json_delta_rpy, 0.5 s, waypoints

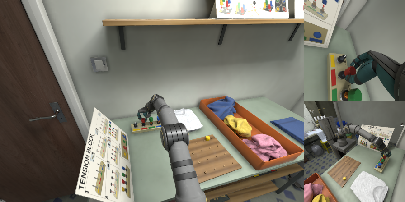R 673 18 891, 0 -1 -100, 77 64 -1, 28, tips 13 19 105, 20 59 105, 6 60 106. Base. Camera 26 135 1482, 80 -22 -56, -27 -96 0

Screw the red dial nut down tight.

{"arm": {"position": {"x": -1.1, "y": -1.7, "z": 0.3}, "rotation": {"roll": 0.6, "pitch": 0.1, "yaw": 4.5}, "grip": 0.32, "thumb": {"thumb_x": 0.0, "thumb_y": 2.6, "thumb_z": 0.0}, "index": {"index_x": 0.0, "index_y": -1.7, "index_z": 0.0}, "middle": {"middle_x": 0.0, "middle_y": -3.1, "middle_z": -0.5}}, "base": {"forward": 0.2, "left": 0.1, "turn_left": 0.0}}
